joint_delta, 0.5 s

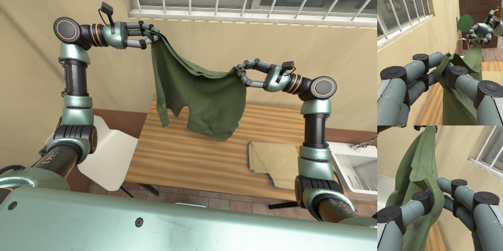R joints 25 24 102 103 -69 12, 570 -131 546, 32 95 3, 85 -30 43, 0, tips 0 -8 146, 12 3 147, -12 5 147. L joints 44 27 90 102 -82 32, 606 170 626, 28 -96 -8, -94 -25 -23, 0, tips 0 7 146, 12 -4 147, -12 -3 147. Torso joints 881. Base. Camera 126 7 831, 56 6 -83, 10 -99 0

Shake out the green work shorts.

R673468361463348669500t500525485i500479489m500481490 L498519451530474435500t500475485i500520489m500520489 B500500500
